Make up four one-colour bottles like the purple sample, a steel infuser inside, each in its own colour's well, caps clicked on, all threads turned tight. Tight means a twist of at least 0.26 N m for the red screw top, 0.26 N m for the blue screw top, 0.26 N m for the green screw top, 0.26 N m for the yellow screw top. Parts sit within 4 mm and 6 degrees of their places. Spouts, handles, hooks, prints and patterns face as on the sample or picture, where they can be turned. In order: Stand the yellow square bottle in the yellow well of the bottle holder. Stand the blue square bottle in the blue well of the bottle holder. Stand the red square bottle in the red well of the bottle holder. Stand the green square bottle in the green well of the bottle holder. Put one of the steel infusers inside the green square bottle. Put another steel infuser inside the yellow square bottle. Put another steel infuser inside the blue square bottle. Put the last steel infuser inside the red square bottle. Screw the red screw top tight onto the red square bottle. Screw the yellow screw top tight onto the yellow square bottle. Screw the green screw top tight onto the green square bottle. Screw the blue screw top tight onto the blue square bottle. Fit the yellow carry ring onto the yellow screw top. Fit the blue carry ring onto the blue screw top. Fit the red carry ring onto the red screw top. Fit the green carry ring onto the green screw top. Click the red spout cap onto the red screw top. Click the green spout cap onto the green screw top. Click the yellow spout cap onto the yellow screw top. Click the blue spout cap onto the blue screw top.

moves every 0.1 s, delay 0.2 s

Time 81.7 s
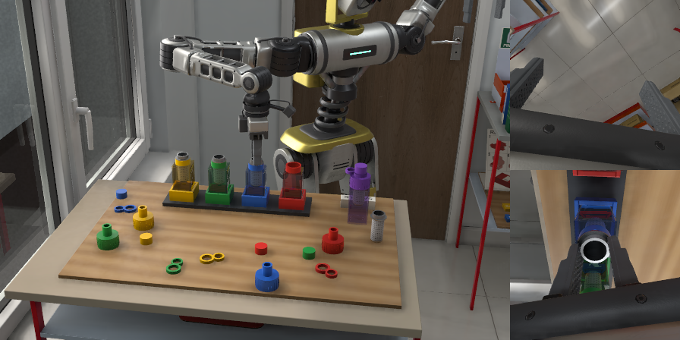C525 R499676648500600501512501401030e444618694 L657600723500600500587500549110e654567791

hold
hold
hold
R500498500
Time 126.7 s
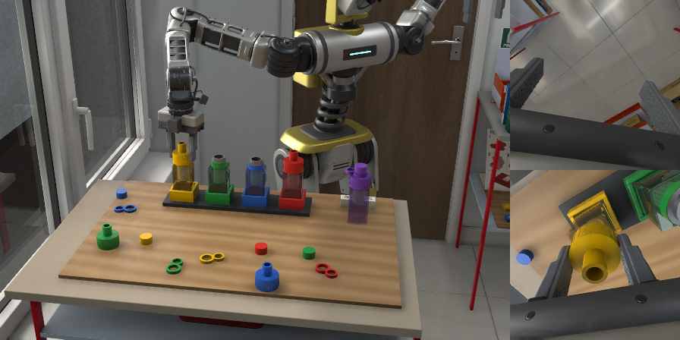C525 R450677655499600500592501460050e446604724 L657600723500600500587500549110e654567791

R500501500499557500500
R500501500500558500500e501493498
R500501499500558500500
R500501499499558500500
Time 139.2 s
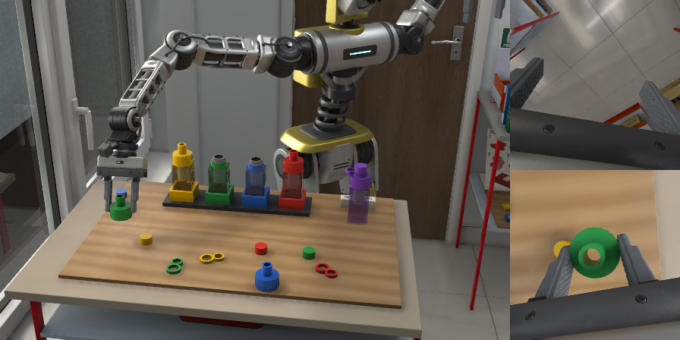C525 R421687602499591458400499500050e447612686 L657600723500600500587500549110e654567791

R543483533501455499500e496499527
R543483533501454499500
R542482534500454499500
R541482535500455499500
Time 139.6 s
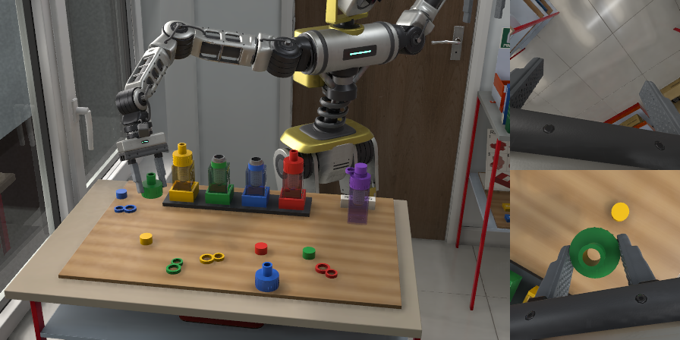C525 R438680617525591467421499438050e444609700 L657600723500600500587500549110e654567791

R540482535501455499500
R540483535501454499500
R539483535501454499500
R537482535500455500500
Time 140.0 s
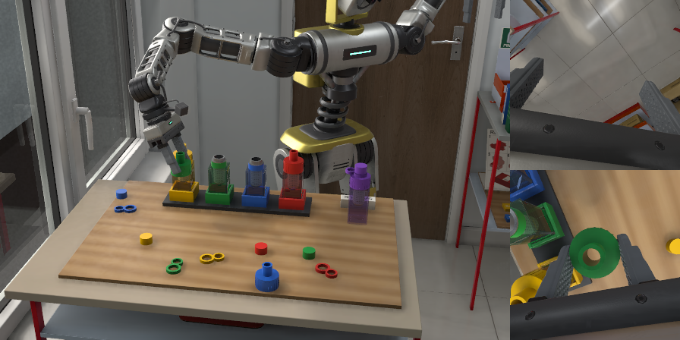C525 R453673630540591486468499405050e444608707 L657600723500600500587500549110e654567791

R535482534500457500500e500501503
R532485531501460499500
R523494522501471499500
R513503512501484499500
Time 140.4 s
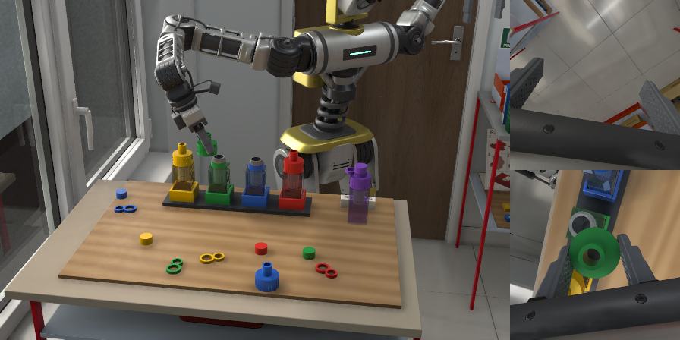C525 R470665647538591516540499408050e444607709 L657600723500600500587500549110e654567791

R506505506501492499500
hold
R501501501500499500500
hold
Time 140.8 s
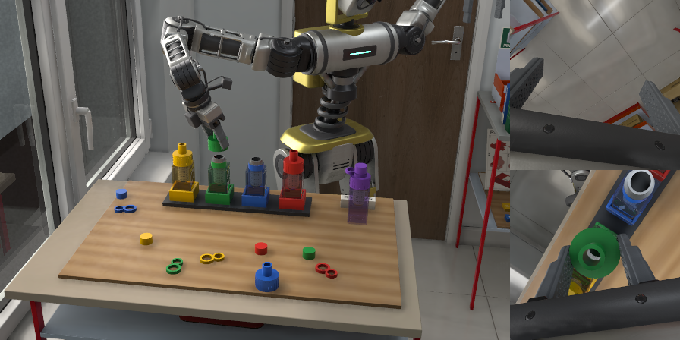C525 R475665652534591525560500420050e444607709 L657600723500600500587500549110e654567791

hold
hold
R500509499
R500517499500500501500
R500520500
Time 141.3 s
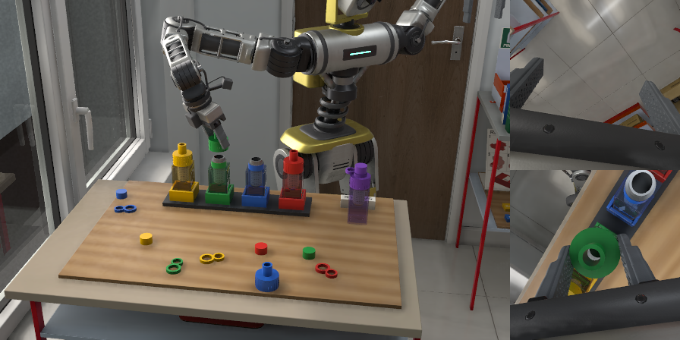C525 R475665652534591525560500420050e444607709 L657600723500600500587500549110e654567791

R500519500
R500515500
R500510500
R500505500
